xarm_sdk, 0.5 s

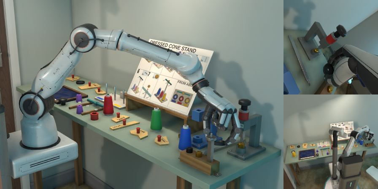R 479 -627 894, -19 -11 -98, 41 -91 2, 48, tips 22 31 177, 34 101 178, 9 102 178, -14 59 80, -31 59 73. Base. Camera -618 -1506 1490, 61 74 -30, 77 -64 0
arm.set_servo_cartesian([478.9, -626.8, 893.7, 178.9, 12.7, 23.7])
arm.set_gripper_position(302)
arm.move_thumb(21.7, 31.4, 176.7)
arm.move_index(34.0, 100.6, 177.7)
arm.move_middle(9.1, 101.8, 177.7)
arm.move_ring(-14.0, 58.9, 80.4)
arm.move_little(-31.1, 59.0, 72.9)
base.move(0.0, 0.0, 0.0)

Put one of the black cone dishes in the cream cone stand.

arm.set_servo_cartesian([436.4, -509.1, 965.1, 180.3, 31.8, 38.0])
arm.set_gripper_position(210)
arm.move_thumb(22.4, 40.7, 175.3)
arm.move_index(33.5, 96.5, 176.9)
arm.move_middle(9.0, 96.7, 176.5)
arm.move_ring(-14.8, 60.4, 79.1)
arm.move_little(-31.0, 59.7, 72.5)
